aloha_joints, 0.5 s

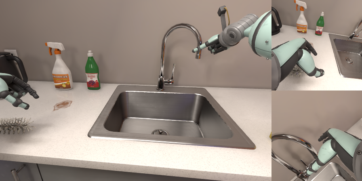R joints 119 25 -115 51 -97 38 -72, 845 -214 1161, 65 57 -50, 66 -75 1, 72, tips 15 -12 123, 15 105 123, 6 44 74, -10 41 65. L joints 143 89 -119 113 98 -58 60, 506 369 1048, 20 -64 -74, -95 -32 1, 36, tips 15 -11 124, 15 -82 125, 6 -43 74, -10 -40 66. Torso joints 259. Camera 139 10 1242, 92 10 -38, 11 -99 0
[2.491, 1.547, -2.075, 1.972, 1.714, -1.008, 1.041, 0.38, 0.015, -0.011, 0.124, 0.015, -0.082, 0.125, 0.006, -0.043, 0.074, -0.010, -0.040, 0.066, 2.079, 0.429, -1.999, 0.890, -1.699, 0.658, -1.255, 0.75, 0.015, -0.012, 0.123, 0.015, 0.105, 0.123, 0.006, 0.044, 0.074, -0.010, 0.041, 0.065, 0.259]

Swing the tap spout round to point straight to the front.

[2.488, 1.548, -2.077, 1.967, 1.718, -1.004, 1.033, 0.38, 0.015, -0.012, 0.124, 0.015, -0.082, 0.126, 0.006, -0.044, 0.074, -0.010, -0.040, 0.065, 2.052, 0.323, -2.056, 0.864, -1.759, 0.646, -1.102, 0.74, 0.015, -0.012, 0.123, 0.015, 0.105, 0.123, 0.007, 0.044, 0.074, -0.010, 0.041, 0.066, 0.260]
